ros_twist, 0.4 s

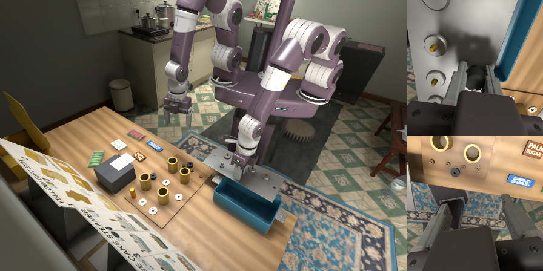R 287 -323 232, 0 0 -100, 0 -100 0, 80. L 388 -42 142, 0 0 -100, 94 -35 0, 27. Base. Camera 928 -77 746, -75 -16 -64, -26 96 6

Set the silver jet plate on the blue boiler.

right_twist: {linear: {x: 0.001, y: 0.000, z: 0.000}, angular: {x: 0.00, y: 0.00, z: 0.00}}
right_gripper: {position: 0.080}
left_twist: {linear: {x: 0.134, y: 0.065, z: -0.019}, angular: {x: 0.00, y: 0.00, z: 0.00}}
left_gripper: {position: 0.017}
cmd_vel: {linear: {x: 0.000, y: 0.000}, angular: {z: 0.000}}
